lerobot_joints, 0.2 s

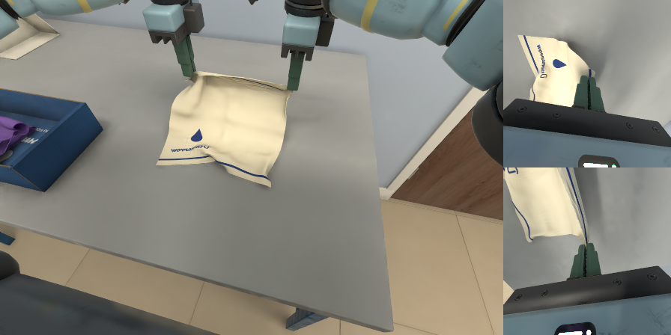R joints 139 -9 -90 37 -82 97 -43, 638 37 122, 3 1 -100, 100 0 3, 2. L joints 137 34 -88 71 96 -99 -52, 638 252 120, 2 -2 -100, 100 0 2, 2. Torso joints 255. Base. Head 14 52. Camera 232 18 367, 60 15 -79, 24 -97 0
{"right_j1.pos": 138.7, "right_j2.pos": -9.4, "right_j3.pos": -90.2, "right_j4.pos": 37.5, "right_j5.pos": -81.8, "right_j6.pos": 96.9, "right_j7.pos": -42.5, "right_grip.pos": 2, "left_j1.pos": 137.3, "left_j2.pos": 34.2, "left_j3.pos": -88.1, "left_j4.pos": 70.9, "left_j5.pos": 96.0, "left_j6.pos": -99.2, "left_j7.pos": -52.3, "left_grip.pos": 2, "t1.pos": 254.6, "forward.pos": 0.0, "left.pos": 0.0, "turn_left.pos": 0.0, "pan.pos": 14.0, "tilt.pos": 52.0}

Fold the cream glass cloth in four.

{"right_j1.pos": 138.8, "right_j2.pos": -8.6, "right_j3.pos": -91.1, "right_j4.pos": 39.4, "right_j5.pos": -83.9, "right_j6.pos": 93.7, "right_j7.pos": -41.9, "right_grip.pos": 1, "left_j1.pos": 136.9, "left_j2.pos": 34.4, "left_j3.pos": -87.8, "left_j4.pos": 71.5, "left_j5.pos": 93.4, "left_j6.pos": -96.0, "left_j7.pos": -52.3, "left_grip.pos": 1, "t1.pos": 254.6, "forward.pos": 0.0, "left.pos": -0.1, "turn_left.pos": 0.0, "pan.pos": 14.0, "tilt.pos": 52.0}
